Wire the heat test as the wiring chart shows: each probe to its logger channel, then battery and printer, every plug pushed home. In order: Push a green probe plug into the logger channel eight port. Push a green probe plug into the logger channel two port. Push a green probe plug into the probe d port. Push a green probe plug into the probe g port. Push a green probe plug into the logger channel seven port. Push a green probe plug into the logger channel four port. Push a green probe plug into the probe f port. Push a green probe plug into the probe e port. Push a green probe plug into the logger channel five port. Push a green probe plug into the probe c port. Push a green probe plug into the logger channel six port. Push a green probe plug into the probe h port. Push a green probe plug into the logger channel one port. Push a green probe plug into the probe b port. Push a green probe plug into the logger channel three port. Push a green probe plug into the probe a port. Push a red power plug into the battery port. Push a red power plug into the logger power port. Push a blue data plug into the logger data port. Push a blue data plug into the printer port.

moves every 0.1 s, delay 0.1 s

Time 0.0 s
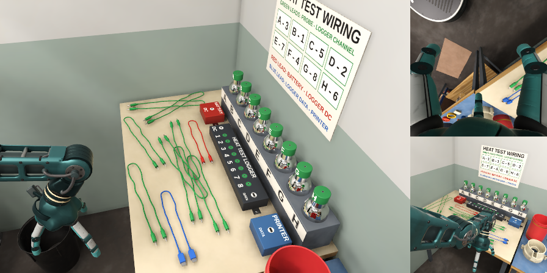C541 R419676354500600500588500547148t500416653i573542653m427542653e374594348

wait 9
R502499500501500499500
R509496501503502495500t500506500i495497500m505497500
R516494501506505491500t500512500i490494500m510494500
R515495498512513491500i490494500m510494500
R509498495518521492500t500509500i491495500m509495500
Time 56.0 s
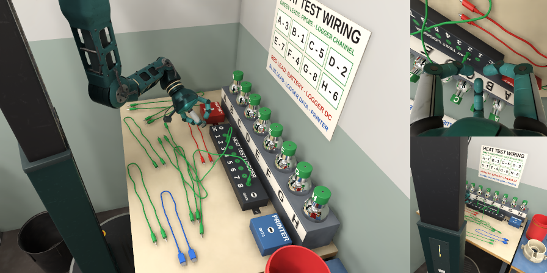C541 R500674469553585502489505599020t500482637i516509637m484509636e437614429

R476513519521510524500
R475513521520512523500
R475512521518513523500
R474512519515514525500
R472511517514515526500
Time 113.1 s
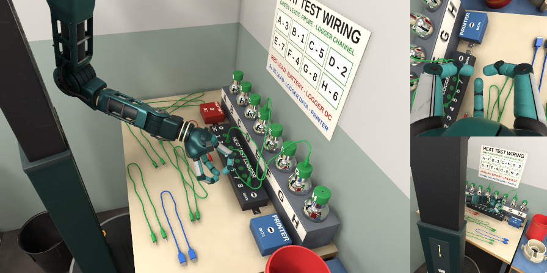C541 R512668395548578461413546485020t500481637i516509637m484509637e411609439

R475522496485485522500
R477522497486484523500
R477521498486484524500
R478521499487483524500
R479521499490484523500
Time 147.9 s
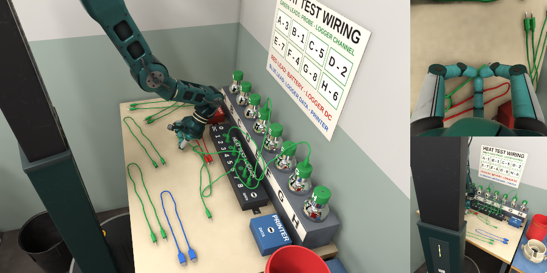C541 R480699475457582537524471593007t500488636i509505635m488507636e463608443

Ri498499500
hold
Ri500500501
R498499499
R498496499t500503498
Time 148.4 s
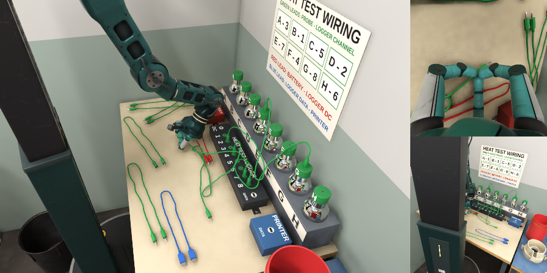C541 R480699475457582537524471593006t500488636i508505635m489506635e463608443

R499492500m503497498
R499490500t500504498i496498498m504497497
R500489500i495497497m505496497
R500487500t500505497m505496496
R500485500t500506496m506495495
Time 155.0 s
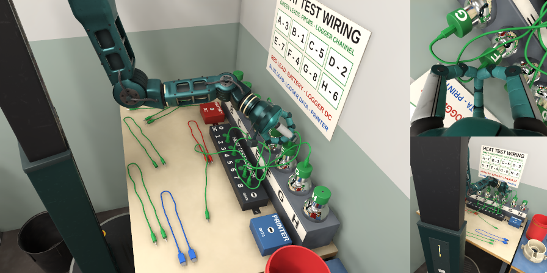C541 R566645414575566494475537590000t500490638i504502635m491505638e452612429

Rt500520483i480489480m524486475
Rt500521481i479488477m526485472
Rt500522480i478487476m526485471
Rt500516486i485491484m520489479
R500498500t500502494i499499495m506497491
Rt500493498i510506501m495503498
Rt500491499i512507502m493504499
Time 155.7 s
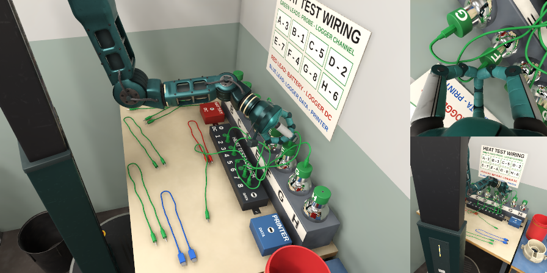C541 R566645414576565494475537590001t500490636i505503634m491505637e452612429

Rt500490501m492504501
Rt500496501m495503501
Rm498501500
Rt500501500
Rt500501500
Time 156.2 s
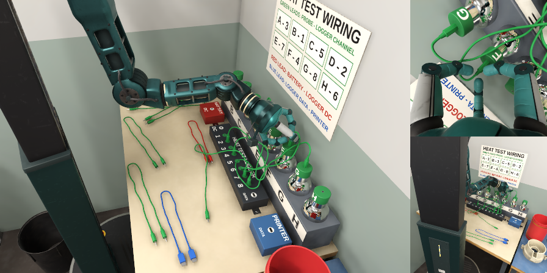C541 R566645414576565494475537590021t500481636i516509637m484509636e452612429

hold
hold
R498497500
R491488500500501499500i499500500
R483478499502501498500
R476472494506504494500
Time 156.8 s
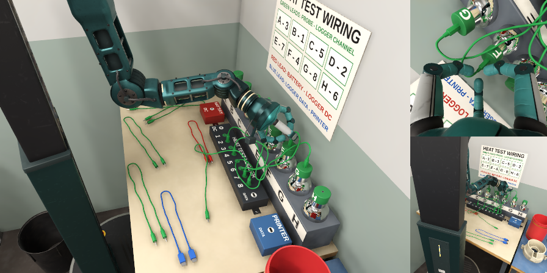C541 R561638414577563494478535591021t500482637i516509637m484509636e448613429

R472472488510507489500
R472479483516511485500
R475486480521513482500
R478495482525514482500
R480503485528515484500
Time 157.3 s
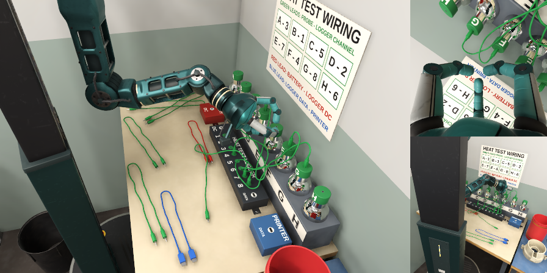C541 R549630405590543495502507600020t500482637i516509637m484509636e432613428

R481509487529515486500
R481512488530515487500
R482515489530516489500
R482517490530516490500
R482519492530517490500
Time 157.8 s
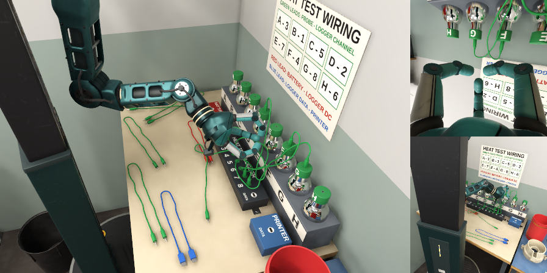C541 R539636399596526487525450583020t500482637i516509637m484509636e423612430

R482520492530517491500
R483520493529518491500
R483520494529519492500
R483520495528519492500
R483520496528519492500
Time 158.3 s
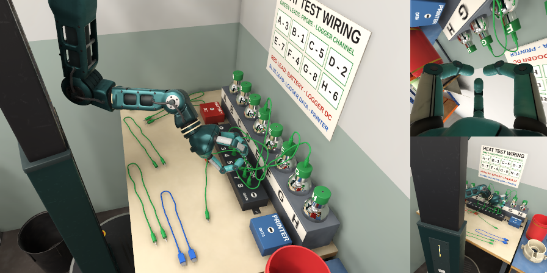C541 R528648394591523465534410527020t500482637i516509637m484509636e418611431

R485520498528520491500
R486519499527521491500
R487519500527522491500
R487519501527523491500
R488519501526524492500
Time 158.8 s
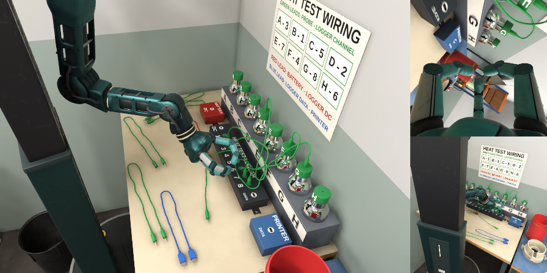C541 R521657393578531445519406473020t500482637i516509637m484509636e416611432

R489519501526525492500
R489518500525526492500
R489519500523527492500
R489520499522527493500
R488519499522528493500
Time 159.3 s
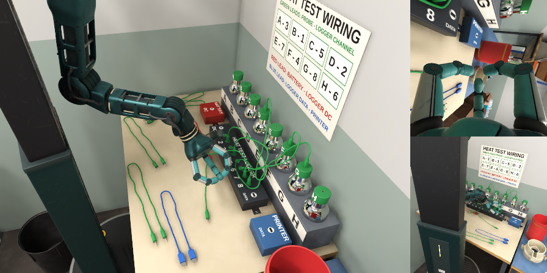C541 R514669393552550431482427434020t500482637i516509637m484509636e417611431

R488519498521529494500
R488520499520530494500
R489521500519530494500
R489521501518529495500
R491521502517526495500
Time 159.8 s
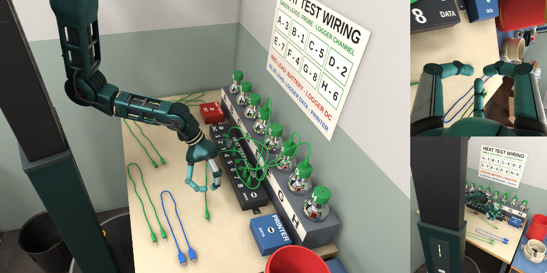C541 R506681393518574435434460437020t500482637i516509637m484509636e422612431

R494521501514522495500
R496521499510517497500
R497520499507511498500
R499512499503506499500
R500504500
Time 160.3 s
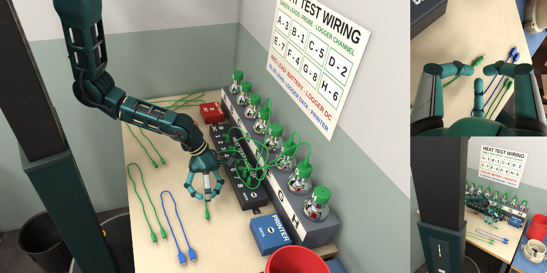C541 R505691393507582443419471449020t500482637i516509637m484509636e427613430

hold
R499500500
R499501499
R500505494
R501509489
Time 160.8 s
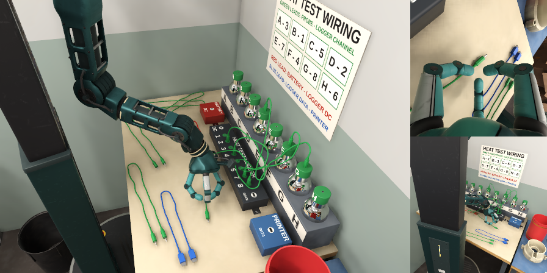C541 R504692392507582443419471449020t500482637i516509637m484509636e427613430

R501511487500501500500
R501511488
R501511492
R500511497
R500509500
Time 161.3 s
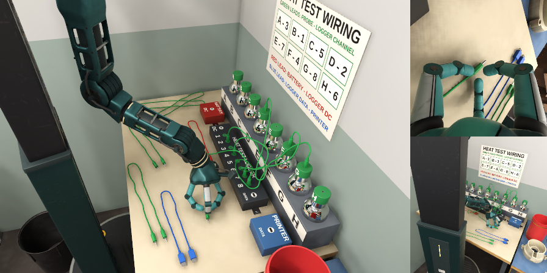C541 R505698387506582443418471450020t500482637i516509637m484509636e432613430

R500507501
hold
hold
Rm500500501
hold
Rt500503500i497499500m502499501
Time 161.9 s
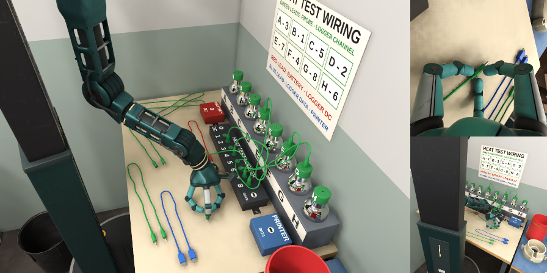C541 R505699387506582443419471450020t500482636i516509637m484509636e433613429

Rt500505500i496497500m504498500
hold
Rt500504500i495497500m504498500
R501502499500500499500t500504500i495497500m504498501
Rt500504500
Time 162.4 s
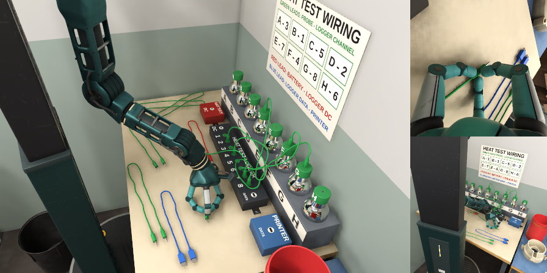C541 R505699387506582443419471450009t500488637i510506637m488507637e433613429

Rt500500499i499499499m501500500
Rt500502498i496498497m504498497
Rt500502497i496498496m505497495
Rm504498497
Ri498499499
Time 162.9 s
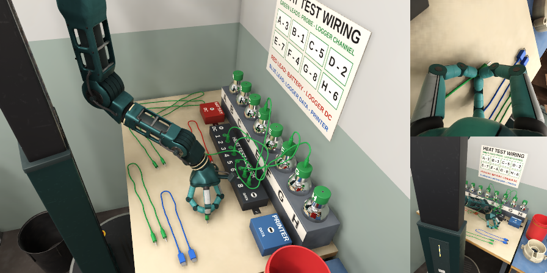C541 R505699387506582443419471450006t500488636i508504634m489506635e433614429

Rt500503498
Rm504497497
R500501500t500504497m505497496
R500498500t500505497i498499500m505496496
R500495500t500505496m506496495
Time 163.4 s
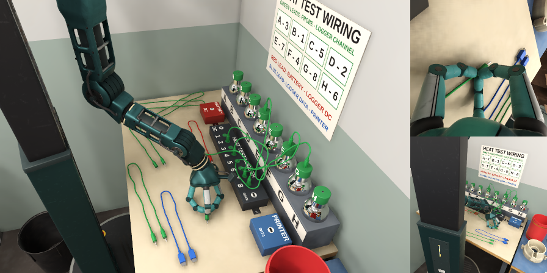C541 R505699387507582443418472450005t500488636i507504634m489506635e433614429

R500493500t500506496i497498499m507495495
R500491500t500506495m507495494
R500488500t500507495i493496495m509495494
R500486500t500508495i493496495
R500486500i492496494m510494493
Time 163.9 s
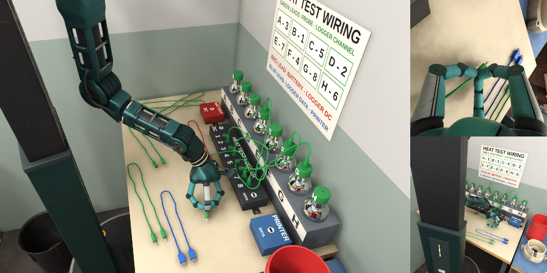C541 R505693387507582443418472450002t500489636i505503633m490506635e430613430

R500486500t500508495i493496495m511494493
R500491500t500509494i492495494m511493492
Rt500510494m512493491
Rt500511493i491495493m513492490
Rt500511492i490494492m514492489
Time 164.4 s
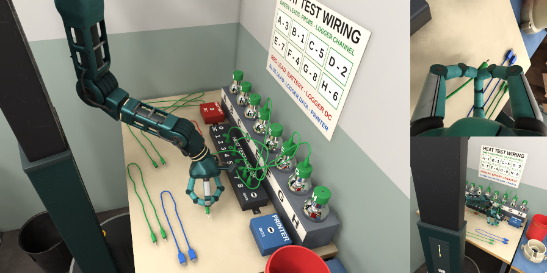C541 R505690387507582443418472450002t500489637i505503634m490506636e428613431

R501497500t500512491i489494491m515492488
R501486500
R501472500t500513490i488493489m516491486
R501460501502501500500
R500454502504503499500t500514489i487492488m517490485
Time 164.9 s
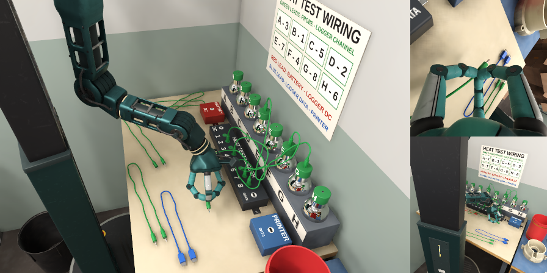C541 R505676388507583445418473450001t500490637i504503634m490506636e426613432

R501454505510506496500i486492488m518490484
R503458510517508493500t500515488i485492487
R508464517521509491500i485491486m519489483
R514470524522509491500t500516488m520489482
R519473530522507492500t500516487i484491485m520488481
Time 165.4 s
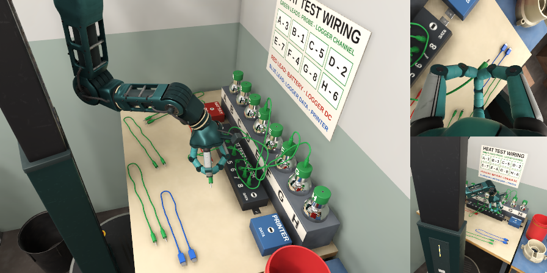C541 R509658396512595470410498457001t500490637i504503634m490506637e427613433

R523474532521505493500t500517486i483490484m521488480
R526475532521504493500
R529476531520503493500t500518485i482490482m522487478
R531477528520502493500
R532477526521502494500t500519484i481489481m523487477
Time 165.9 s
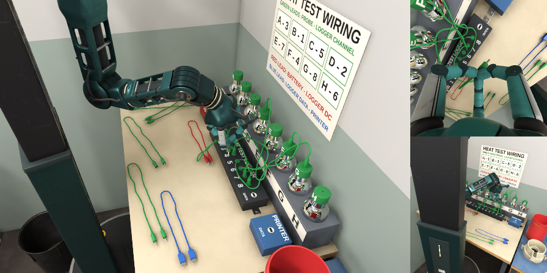C541 R523644414524597506409524468001t500490637i504502634m490505637e436614428

R532478525523502495500
R532480524524503496500
R531482522526504498500t500520482i479488478m525486474
R531484520527504500500t500521482
R533488517526505502500t500521481i479488477m525485472
